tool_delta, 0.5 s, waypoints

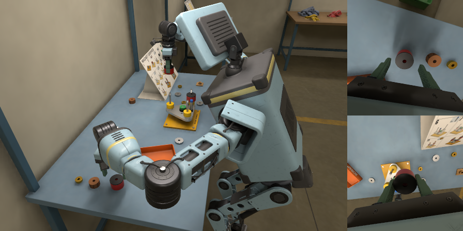R -31 497 1200, 0 100 1, 12 -1 99, 53. L -241 710 644, 0 100 0, -98 0 20, 74. Base. Camera 774, -1 56 83, 100 1 0

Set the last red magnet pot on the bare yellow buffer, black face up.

R487428574501500499490 L501498502 B500500500
